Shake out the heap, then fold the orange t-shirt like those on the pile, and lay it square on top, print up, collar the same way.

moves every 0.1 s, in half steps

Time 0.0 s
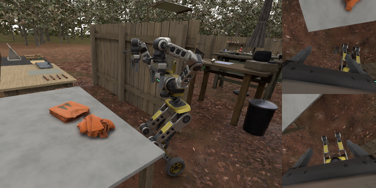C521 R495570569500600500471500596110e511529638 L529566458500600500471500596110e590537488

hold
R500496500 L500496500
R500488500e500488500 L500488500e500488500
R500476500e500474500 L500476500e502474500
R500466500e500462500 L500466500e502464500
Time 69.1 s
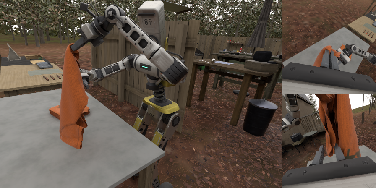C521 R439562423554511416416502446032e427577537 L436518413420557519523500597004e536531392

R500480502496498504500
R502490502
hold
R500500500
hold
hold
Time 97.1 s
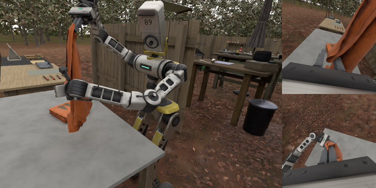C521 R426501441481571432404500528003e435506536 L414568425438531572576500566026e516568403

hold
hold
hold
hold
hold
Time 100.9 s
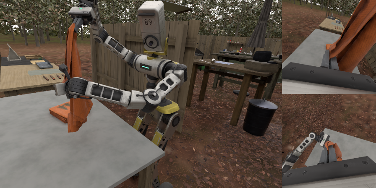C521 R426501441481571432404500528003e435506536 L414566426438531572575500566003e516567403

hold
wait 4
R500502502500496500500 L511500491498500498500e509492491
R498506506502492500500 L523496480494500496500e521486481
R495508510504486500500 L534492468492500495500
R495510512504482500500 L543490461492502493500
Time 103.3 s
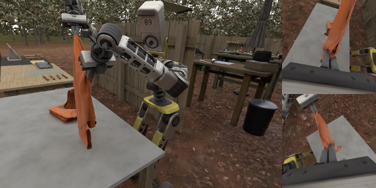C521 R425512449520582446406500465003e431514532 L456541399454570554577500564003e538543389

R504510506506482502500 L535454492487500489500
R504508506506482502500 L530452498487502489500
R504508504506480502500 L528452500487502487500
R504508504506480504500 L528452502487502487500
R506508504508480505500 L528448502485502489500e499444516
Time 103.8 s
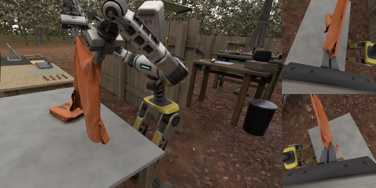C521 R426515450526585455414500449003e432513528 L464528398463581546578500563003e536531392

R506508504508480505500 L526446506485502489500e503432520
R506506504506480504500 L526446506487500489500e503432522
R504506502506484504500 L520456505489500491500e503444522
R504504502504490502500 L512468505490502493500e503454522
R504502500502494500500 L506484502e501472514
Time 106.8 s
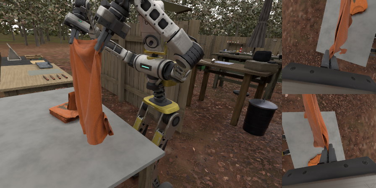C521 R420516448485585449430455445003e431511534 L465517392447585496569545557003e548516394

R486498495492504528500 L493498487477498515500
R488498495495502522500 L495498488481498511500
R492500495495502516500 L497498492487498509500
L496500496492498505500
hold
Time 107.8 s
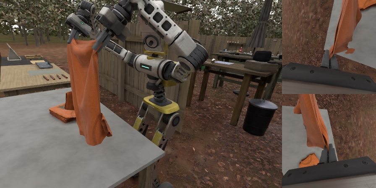C521 R418516447472580446436443449003e431512537 L464516390441579484564558551003e552518393

hold
hold
hold
hold
hold
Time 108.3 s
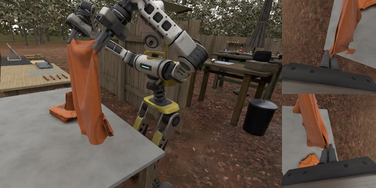C521 R418516447472580446436443448003e431512537 L464516390441579484564558551003e552518393

hold
hold
hold
R470466476491500511500 L470466476491500509500e485484511
R450446463487500519500 L452448461487500517500e475478514
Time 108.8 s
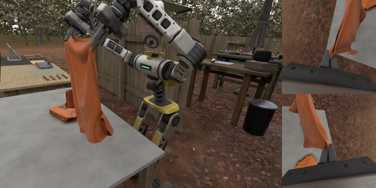C521 R414512444469576443439438451003e431511536 L460512387438576481561562549003e550517394

R504512504500500502500 L504512502500500502500e510508495
R572594557515500481500 L572596557515500481500e558540476
R565582552513500483500 L567580551513500483500
R481478487496500506500 L483478485496500506500
R411394428480500525500e532462444 L408394430480502525500
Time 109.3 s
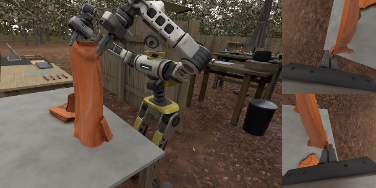C521 R417516446470577444438439450003e429514539 L463516389439577482562561550003e555520392

R445438456487500515500 L443438456487500515500
R538544531507500490500 L538544531507498490500
R595606576520500475500 L597608575520498473500e570542475
R538542533509500489500 L540544531509500489500
R445438458489500513500 L445438456489502515500
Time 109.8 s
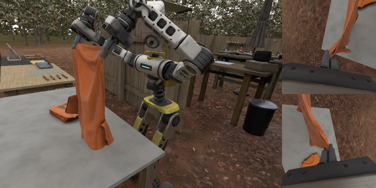C521 R420520449472579445436442449003e428515541 L466520392441579483563558551003e557521391

R411396428480500525500e532462442 L406394430482502525500
R485480487498500506500e509486491 L485480487498500504500
R578580561518500477500e479522547 L580580561518498477500
R574574561518500477500e479524543 L578574557518498477500
R502496506504500496500 L504494502502500496500
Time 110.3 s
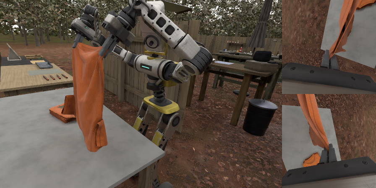C521 R422521450475581447435446447003e429514541 L468521393444582486565554553003e555521392

R466460476496500506500 L466460474496502506500
R479476483 L479478485
R498492498498500504500 L498492498
hold
hold
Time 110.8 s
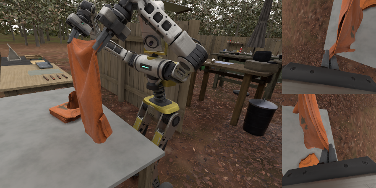C521 R418516447472579446437442449003e431512537 L464516390441580484564557551003e551518393

hold
hold
hold
hold
hold
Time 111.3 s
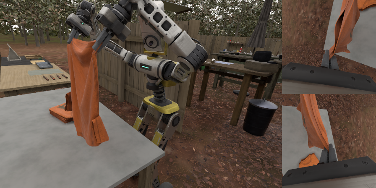C521 R418516447472579446436442448003e430512538 L464516390442580484564557551003e551518393

hold
hold
hold
hold
hold
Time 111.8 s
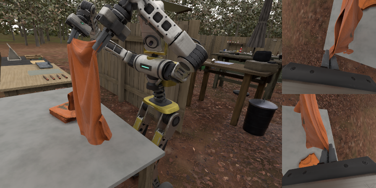C521 R418516447472579446436442448003e430512538 L464516390442580484564557551003e552518393

hold
hold
hold
hold
hold
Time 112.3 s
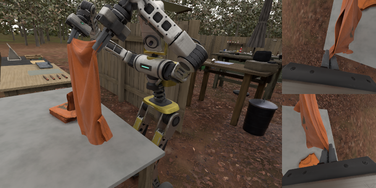C521 R418516447472579446436442448003e430512538 L464516390442580484564557551003e552518393

hold
hold
hold
hold
hold
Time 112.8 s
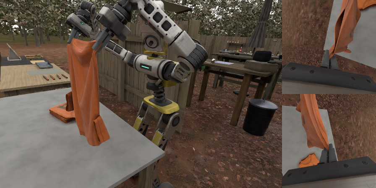C521 R418516447472579446436442448003e430512538 L464516390442580484564557551003e552518393

hold
hold
hold
hold
hold
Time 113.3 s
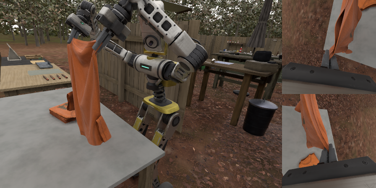C521 R418516447472579446436442448003e430512538 L464516390442580484564557551003e552518393

hold
hold
hold
hold
hold
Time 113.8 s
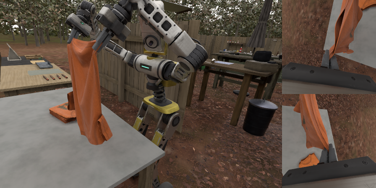C521 R418516447472579446436442448003e430512538 L464516390442580484564557551003e552518393

hold
hold
hold
hold
hold
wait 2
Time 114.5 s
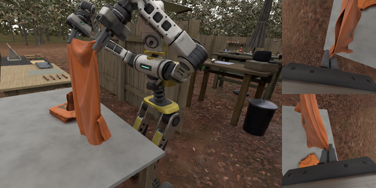C521 R418516447472579446436442448003e430512538 L464516390442580484564557551003e552518393

hold
hold
hold
hold
hold
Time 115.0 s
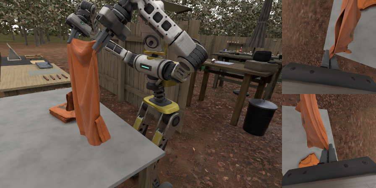C521 R418516447472579446436442448003e430512538 L464516390442580484564557551003e552518393

hold
hold
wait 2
R483502485498500504500 L483502487496500504500
R466504470493500508500 L466504472493500510500e492502499
R447508454489500513500 L447508454489500513500e484506499
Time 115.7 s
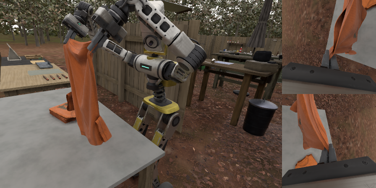C521 R413517443469577443439439450003e430513536 L459517386438576482562562549003e550519393

R434508443487500517500 L434508443487500517500e476512498
R430508441485500519500 L430510443485500519500e472516498
R432510443483502519500 L432510443485500521500e474518498
R435510446483502519500 L435510448485500521500e474518498
R435510448485500521500 L435512448485498519500e472516500
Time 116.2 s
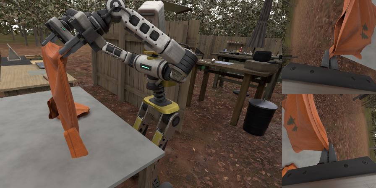C521 R395520427458562434450423460003e430518528 L441520371427562473550577540003e543522393

R433512447487500519500 L433514447485500517500
R433514447487500517500 L433514447487500517500
R435516448485500517500 L435516450487500517500
R441518452485500517500 L441518454487500517500
R454520465487500515500 L454520465487500517500
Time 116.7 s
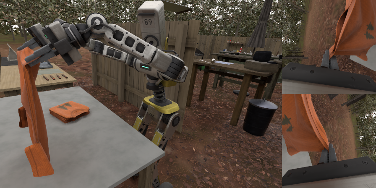C521 R379524414450547427462413470003e432525516 L424524357419547466538587530003e533528394

R471522478489500515500 L471522478489500515500
R489528491 L489530491493500510500
R498538500e487516519 L500540500
R506546504498500500500e482516525 L506548504
R510554507e480520527 L510552507
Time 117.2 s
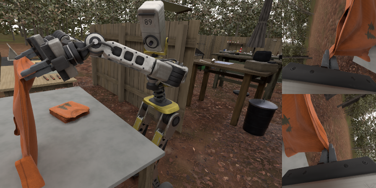C521 R377535413447541426467409474003e429530519 L423535356416541464533591526003e534535392

R511554509 L511554509
R515552511 L515552511502500498500
R523552520502500498500 L523552518e535512488
R532552526502500496500 L532552526502500498500e543514487
R540552533502500496500 L540552533502500498500
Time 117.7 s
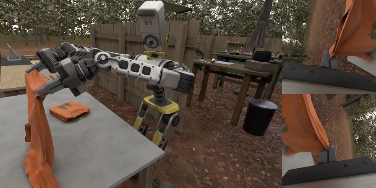C521 R383549418448542426465410473003e424536527 L429549361417543464534590528003e543540388

R544554535504500496500 L546554535502500496500
R546556537 L548556537502500496500
R548554537502500498500 L546554537502500496500
R546556535502500496500 L546556535504500496500
R544556535504500494500e494516530 L544556535504500494500
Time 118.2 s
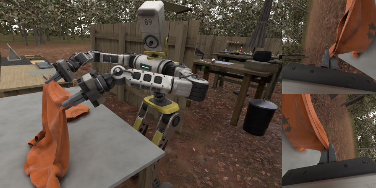C521 R396564428449546427463412470003e421543539 L441564371418546465537588530003e557546386

R544558535504500494500 L546558535504502494500
R546558537504500496500 L546558537504502496500
R548562537504500496500 L548560537504500496500
R548560537504500494500 L548560537504500494500
R548560537504500494500 L548560537504500494500
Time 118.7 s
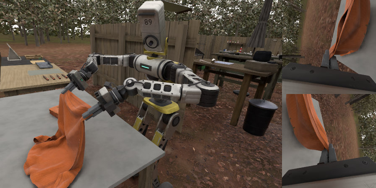C521 R408580438451551429459415467003e420549547 L454580381420551468541585533003e568551386

R548558537504500494500 L548558537502500494500
R548558537504500496500 L548558539502500494500
R546556537504500496500e501522522 L546558537504500494500
R548556537504500494500e503520518 L546556537506500494500e528504506
R546556535507500492500 L546554537506500494500
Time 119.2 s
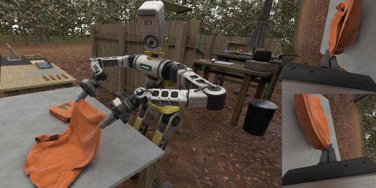C521 R421595448454556431455418464003e420556552 L467595391423556469545582536003e577555388

R546556535507500490500 L546554537507500492500
R546554537507500490500 L546556535507500490500
R546552537509500491500 L546554535507500488500
R546554537509500491500 L548552537509500489500
R546552535507500490500 L546552535509500491500
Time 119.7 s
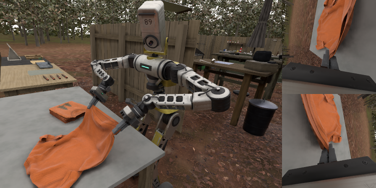C521 R434610458459564435448425459003e421563556 L479610402428565473552575542003e583557390

R544550535507500490500 L544550535509500491500
R544548533509498491500e506518504 L544548535507500490500
R542546533509500491500e504516504 L544546535507500488500
R542544533509500489500e506518504 L542546533509500489500
R542542533511500487500e506518506 L540542533511500489500
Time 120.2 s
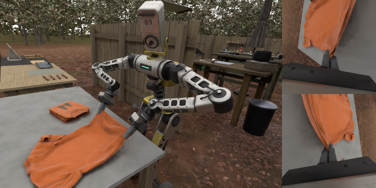C521 R445623468466572440442434453003e423569558 L491623411435573478558566547003e587559392

R540542533513500487500e504514504 L540540533511502487500
R540540533513500485500 L540538531511502485500
R540536531513500485500 L540538531513500483500
R538534531511500485500 L540536531513500483500
R536532528511500485500 L536530528513500485500
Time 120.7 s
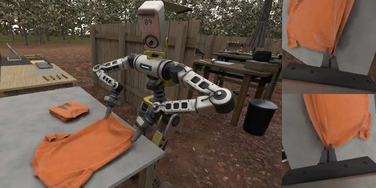C521 R456633476476583449434448447003e424573559 L502633419446583487567552553003e589559393

R534528526513500485500 L534526526513500485500
R532524526513500485500 L532524526511500485500
R530520524511500485500 L530522526511500485500
R530518524511500485500 L528518526511500485500
R529516522511498487500 L529516522511500487500
